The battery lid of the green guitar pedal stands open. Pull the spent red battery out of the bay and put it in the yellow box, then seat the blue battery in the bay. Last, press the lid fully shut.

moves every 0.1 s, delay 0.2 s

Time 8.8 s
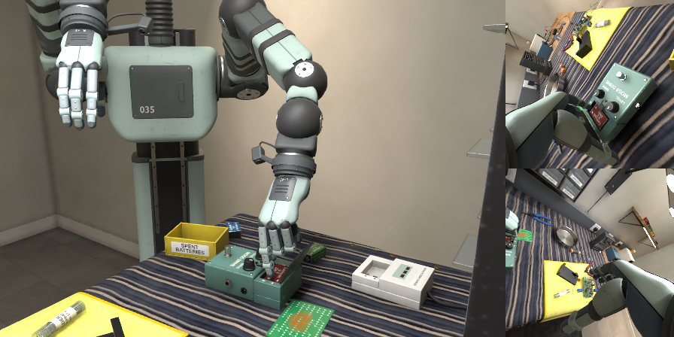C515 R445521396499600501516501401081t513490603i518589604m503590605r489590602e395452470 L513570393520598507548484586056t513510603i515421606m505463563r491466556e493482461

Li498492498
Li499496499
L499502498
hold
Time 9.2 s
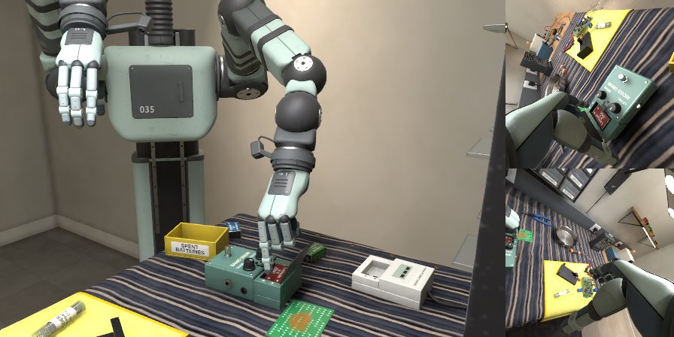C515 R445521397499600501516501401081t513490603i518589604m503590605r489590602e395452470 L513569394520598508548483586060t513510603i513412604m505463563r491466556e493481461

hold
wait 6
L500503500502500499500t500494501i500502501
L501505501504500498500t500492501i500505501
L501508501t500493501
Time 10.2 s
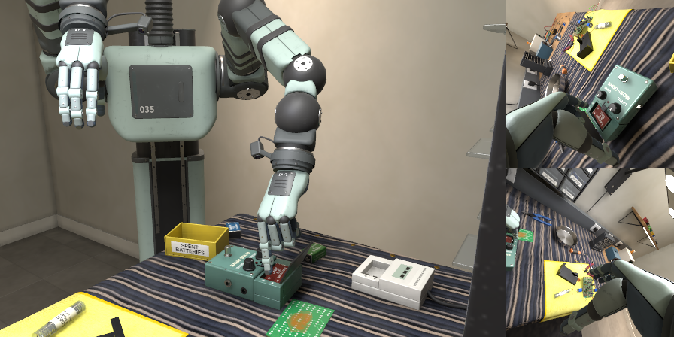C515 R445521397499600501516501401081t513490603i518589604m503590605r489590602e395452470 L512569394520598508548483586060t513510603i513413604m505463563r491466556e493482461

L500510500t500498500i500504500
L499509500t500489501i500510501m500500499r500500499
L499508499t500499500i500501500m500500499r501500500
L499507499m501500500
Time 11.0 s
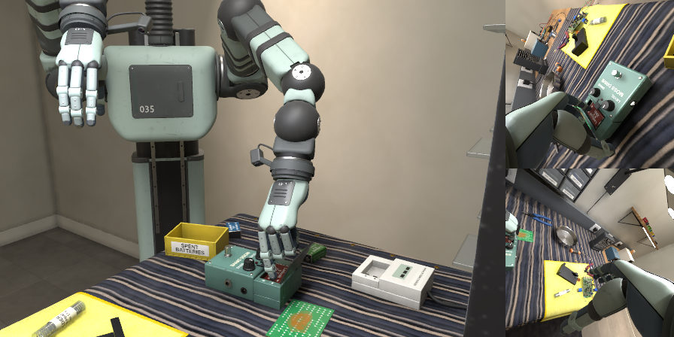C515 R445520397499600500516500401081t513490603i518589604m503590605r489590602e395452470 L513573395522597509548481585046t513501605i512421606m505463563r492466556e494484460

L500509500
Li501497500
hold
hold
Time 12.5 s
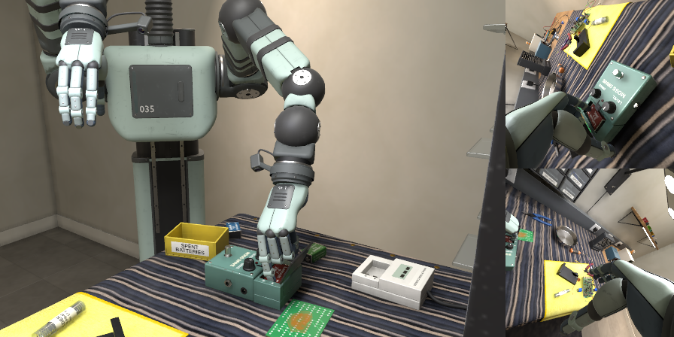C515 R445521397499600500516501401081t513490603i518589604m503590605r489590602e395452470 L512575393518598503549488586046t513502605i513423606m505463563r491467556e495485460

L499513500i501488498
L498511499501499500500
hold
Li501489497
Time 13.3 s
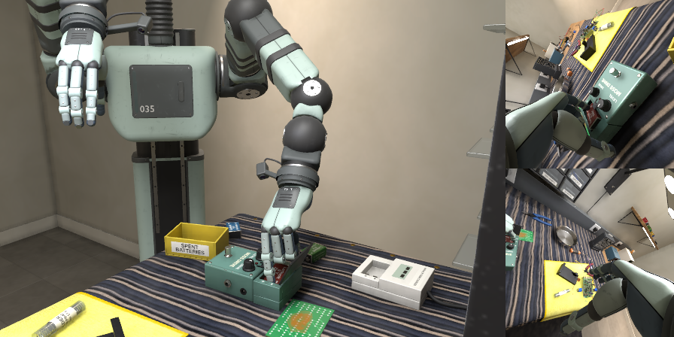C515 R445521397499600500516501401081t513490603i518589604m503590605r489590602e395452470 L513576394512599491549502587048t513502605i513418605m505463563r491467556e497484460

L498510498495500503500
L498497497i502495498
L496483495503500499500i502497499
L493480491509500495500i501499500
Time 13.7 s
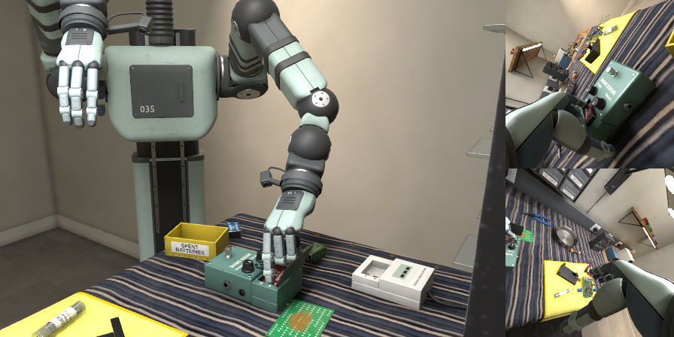C515 R445521397499600501516501401081t513490603i518589604m503590605r489590602e395452470 L513577393507598484549511587051t513502605i513413604m505463563r491467556e499484460

L492486489514500492500i499504501
L492498489514500492500i499507502
L494506490511500494500i499507501
L497507493506500497500i499504501
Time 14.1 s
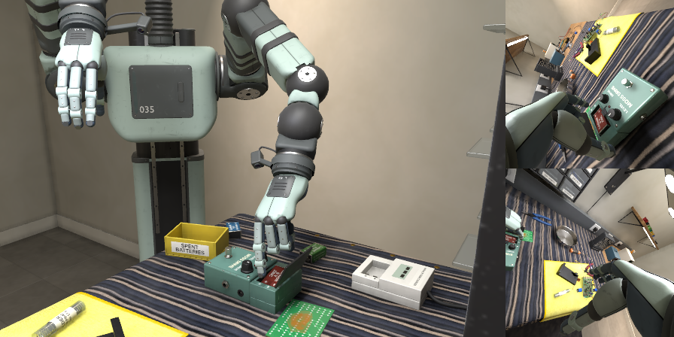C515 R444521397499600500516501401081t513490603i518589604m503590605r489590602e394452470 L510570390516599500549492587050t513502605i513415604m505463563r491467556e494483461

hold
hold
hold
hold
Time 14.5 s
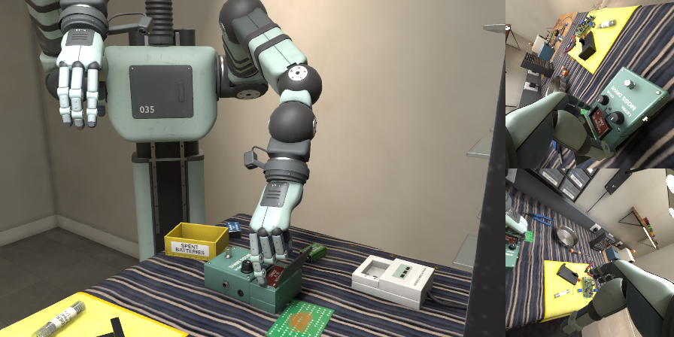C515 R445521397499600501516501401081t513490603i518589604m503590605r489590602e395452470 L509572389519598505548486586048t513502604i512419605m505463563r491467556e494485460

hold
L499503498
L499503498
hold
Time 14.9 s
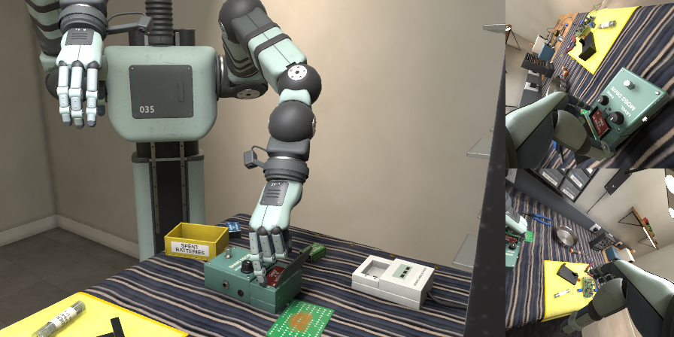C515 R445521397499600501516501401081t513490603i518589604m503590605r489590602e395452470 L509572389519598505548486586048t513502604i512419605m505463563r491467556e494485460

hold
L497501493500506500500t500498500i500501500
L496502488500510500500i500503500
L497506491500507500500t500494501i500506501m500500499r500500499
L498509495t500499500i500501500r500499500
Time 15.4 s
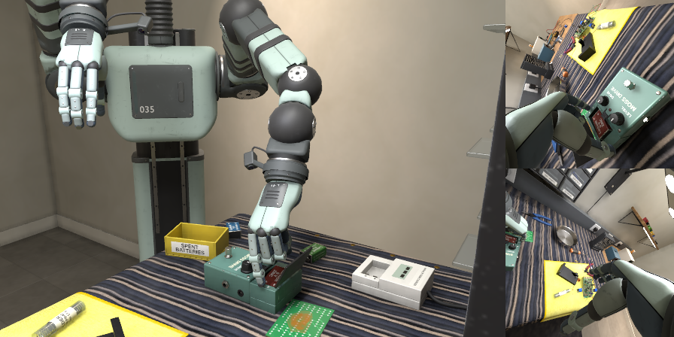C515 R445521397499600501516501401081t513490603i518589604m503590605r489590602e395452470 L509572387519598504553486583047t513501604i512420605m505463563r491467556e496488459

L498510498501501500500t500499500
L498509499501500499500t500493500i501507500m500500499r500500499
L499506499t500501500i500499500m500500501r500501500
Lt500497500i500502500m500500501
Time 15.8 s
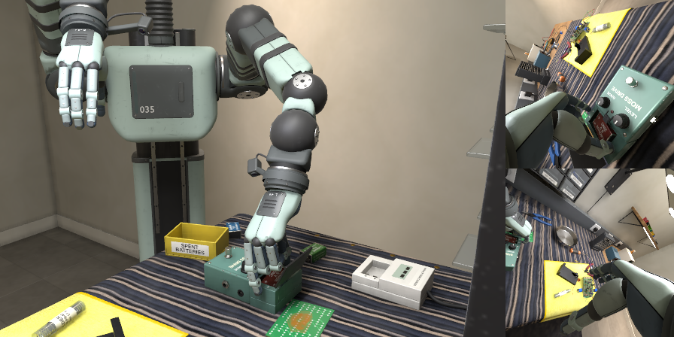C515 R445521397499600501516501401081t513490603i518589604m503590605r489590602e394452470 L508575386519598504557486581043t513498605i512422606m505463562r491466555e497490458

L500504498t501500500i500497500r500500501
hold
Lt500499500i500499500
Lt500495500i500504499
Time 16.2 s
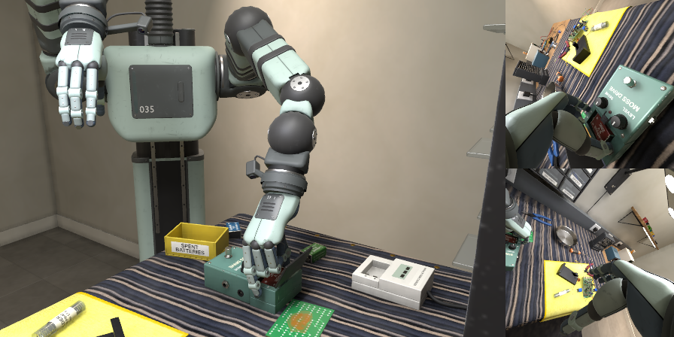C515 R445521397499600501516501401081t513490603i518589604m503590605r489590602e395452470 L508575386520598504557485581043t513499604i513424606m505463563r491467555e497491457

Lt500491500i500508499
Lt500497500i500499500
Lt500489500i500506500m500500498r500500498
Lt501481500i501514500m500500497
Lt501476498i501520498r500500497
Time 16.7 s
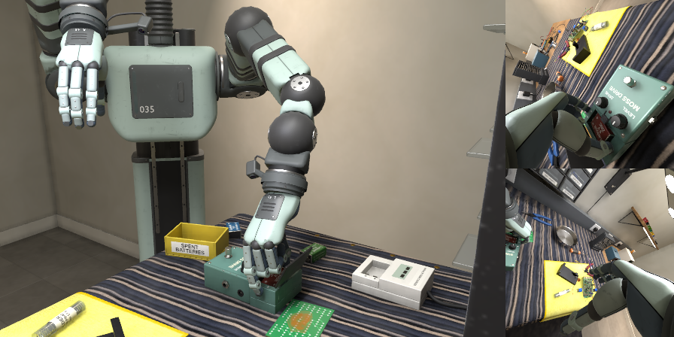C515 R445521397499600501516501401081t513490603i518589604m503590605r489590602e395452470 L508575386520598504556485581041t512498604i513426605m505463563r491466556e497491457

Lt502478498m500500497
Lt503478497i502520497m500500497r500500498
Lr500500498
L500505499m500500497r500500498
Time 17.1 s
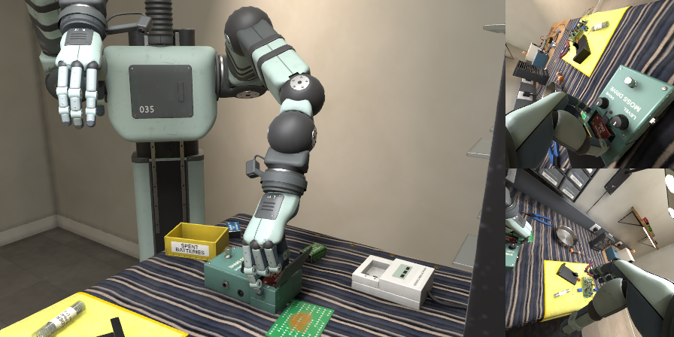C515 R445521397499600501516501401081t513490603i518589604m503590605r489590602e395452470 L508575386520598504556485581034t511493605i512429606m505463559r491466553e497491457

Lr500500498
L500502498502500499500t499506501i498494501m500500505r500500504
L499500498505500497500t499512502i498489502
L498500498505500497500
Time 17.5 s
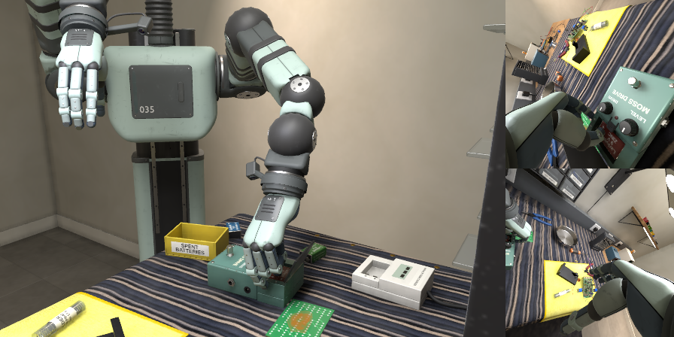C515 R445521396499600501516501401081t513490603i518589604m503590605r489590602e395452470 L508576385520598505556484581008t514474602i514445604m505463556r491466550e497491457

Lt500505500i500497500m500500502
Lt500501500
Li500501500
L499497499t500503500i500497500
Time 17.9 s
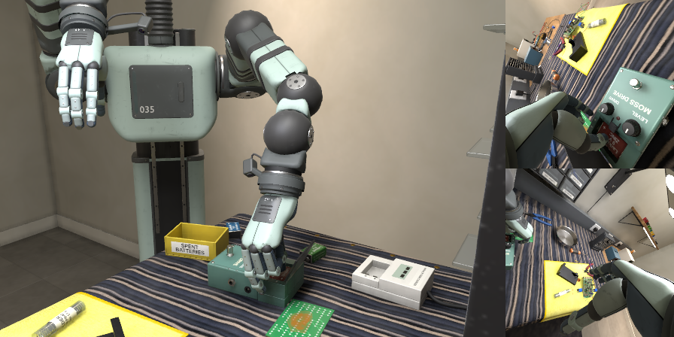C515 R445521397499600501516501401081t513490603i518589604m503590605r489590602e395452470 L508575385523597510556478580025t513486604i513435605m505464562r491466555e497492457

L499491499t500506500i500494500
L501488501500499500500t500509500i500491500
L503489504500498500500t500511500i500489500
L504491507499497500500t500510500i500491500
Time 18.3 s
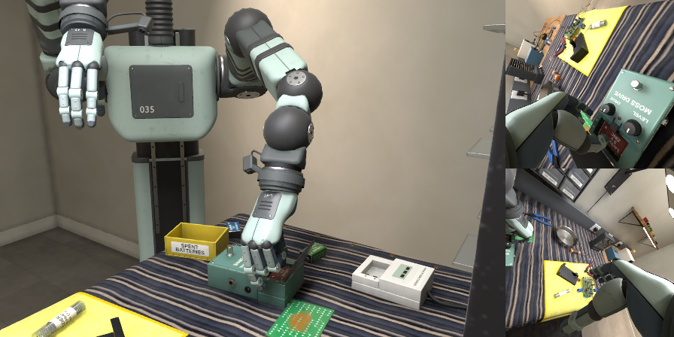C515 R445521397499600501516501401081t513490603i518589604m503590605r489590602e395452470 L508572386523597510556479580030t513490604i513431605m505464562r491466555e496490458

L506495510499497500500
L507498511499497501500t500503500
L507500511499496501500
L507501512500496500500
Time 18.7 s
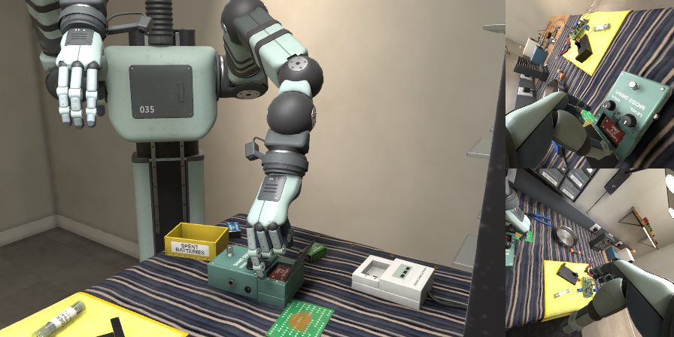C515 R445521397499600501516501401081t513490603i518589604m503590605r489590602e395452470 L510568390523597509552480583046t512501604i513421605m505464562r491466555e494484460

L507501512500496500500
L506503510499496500500
L505507509499497500500
L503507506500498500500
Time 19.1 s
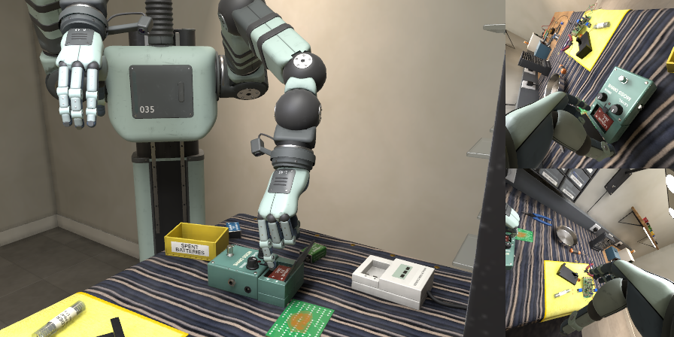C515 R445521397499600501516501401081t513490603i518589604m503590605r489590602e395452470 L514568396521597509547482586047t513501604i513421605m505464562r491466555e493480462

L501504501500499500500
hold
hold
L499501499
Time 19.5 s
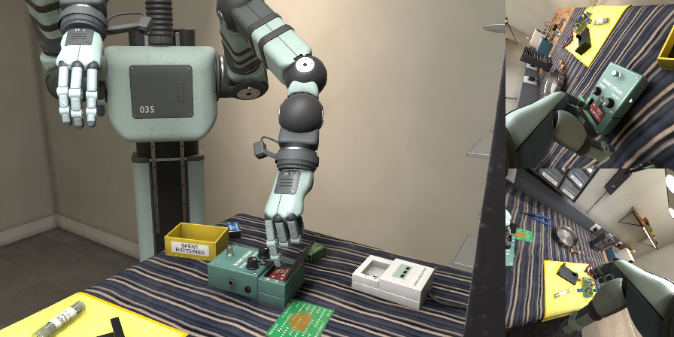C515 R445521397499600501516501401081t513490603i518589604m503590605r489590602e395452470 L515570398521597509545483588047t513501604i513421605m505464562r491466555e492480462

hold
hold
L499501499
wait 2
L499506499
L499510499
L499511499
L500511498
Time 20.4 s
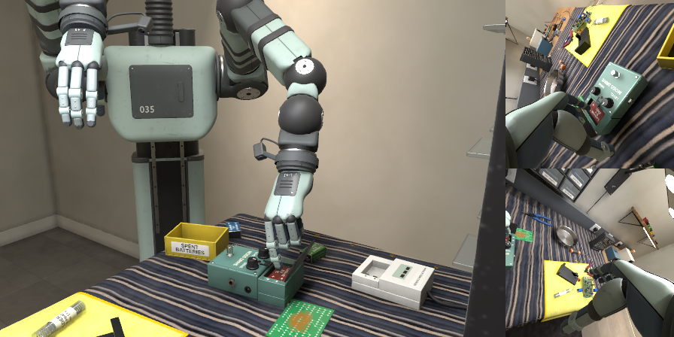C515 R445521397499600501516501401081t513490603i518589604m503590605r489590602e395452470 L515572398521597509545483588047t513501604i513421605m505464562r491466555e492480462

L500511498
L500514500
L500515499i500498500
hold
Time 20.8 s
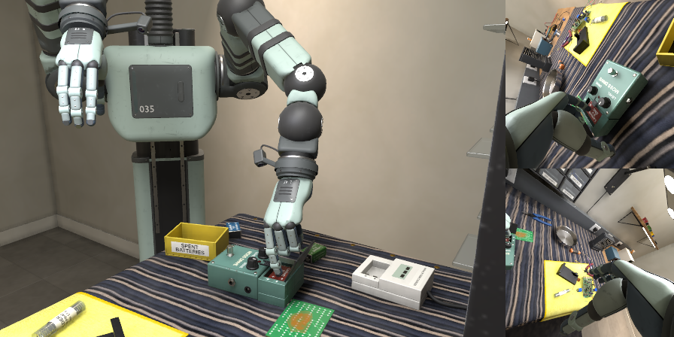C515 R444520397499600500516500401081t513490603i518589604m503590605r489590602e395452470 L515573398520598506546485588046t513501604i512422605m505464562r491466555e493482461

Li501496500
L501514500
Lt500501500i501493499
Lt500504500i502488498
L501514499t500507499i502484496
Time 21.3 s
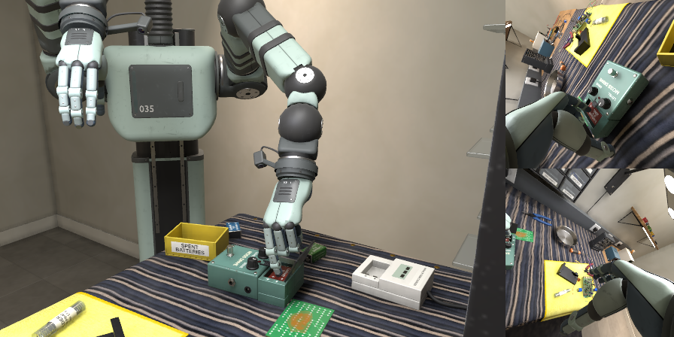C515 R445521397499600500516500401081t513490603i518589604m503590605r489590602e395452470 L514573398520598505546486588045t513501604i512424606m505464562r491466555e494482461

L500514498t500508499i503480495
L499514497i502480493
L497513497i503488495
L497510497i502493496
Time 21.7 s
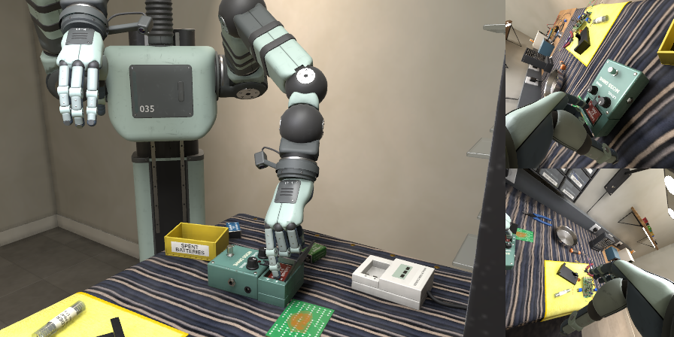C515 R445521397499600500516501401081t513490603i518589604m503590605r489590602e395452470 L515574397520598506546486588060t512510603i513411604m505464562r491466555e494483461

hold
Li503492496
Li503491496
hold
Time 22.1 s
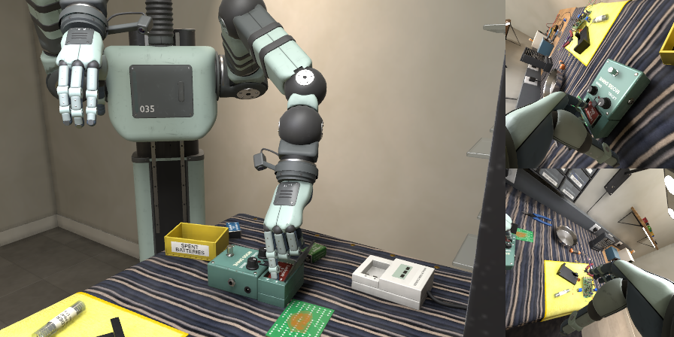C515 R445521397499600500516500401081t513490603i518589604m503590605r489590602e395452470 L514574397520598506545485588060t512511603i512412604m505464562r491466555e494483461

L498508498
L497497496i503490495
L496485494
L497486495502501499500
L498493498i499498499
Li498503501
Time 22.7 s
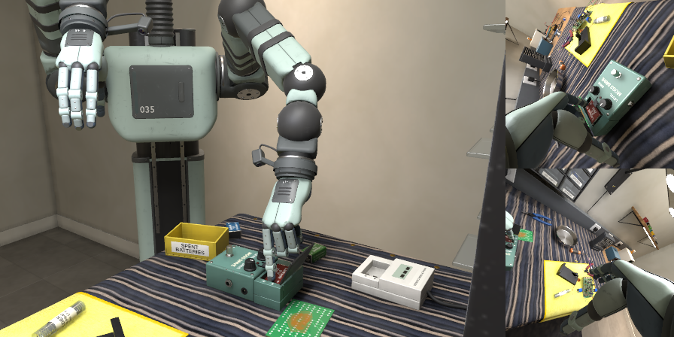C515 R445521396499600501516501401081t513490603i518589604m503590605r489590602e395452470 L514570395520598508545483587063t512511603i515407602m505464562r491466555e493481462

Li498504502
Li499503501
hold
L500502499
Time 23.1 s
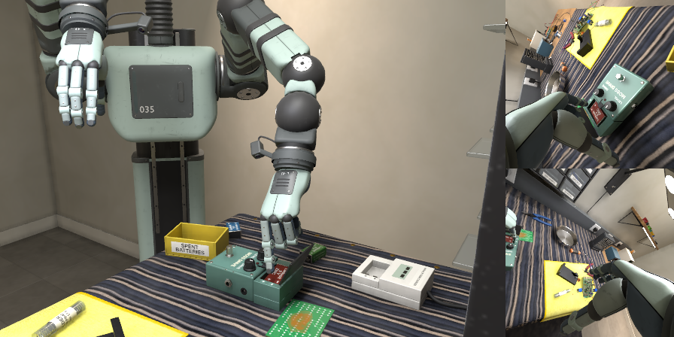C515 R445521397499600500516501401081t513490603i518589604m503590605r489590602e395452470 L514569395521597509546483587061t512511603i513410604m505464562r491466555e493480462

L500502499
hold
hold
L498502495502504499500t500498501i499507502
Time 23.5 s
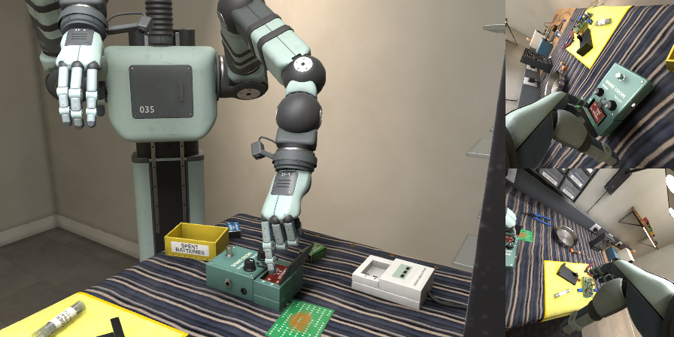C515 R445521397499600501516501401081t513490603i518589604m503590605r489590602e395452470 L514570395521597509546482587061t512511603i513411604m505464562r491466555e493481462

L497502493503507498500t500495501i499510501
L498503495504505498500t500496501i500508501
L499505498504502498500t500496501
L499506499t500496500i500501500
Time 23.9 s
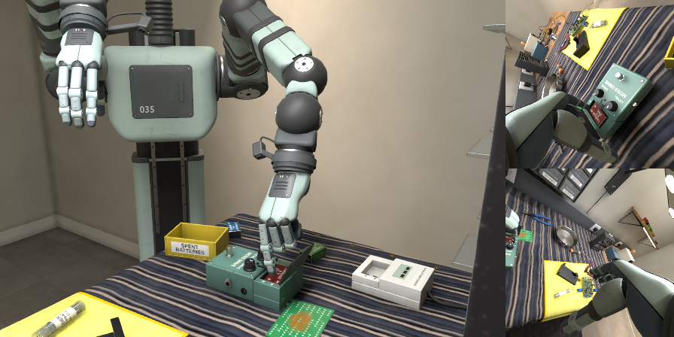C515 R445521397499600501516501401081t513490603i518589604m503590605r489590602e395452470 L513570394523597511551478583052t513507604i512420605m505464562r491466555e494483461

L499506498t500491501i500508501
L500507498t500499500i500500501
L500507499t500499500i500498500
L499508499
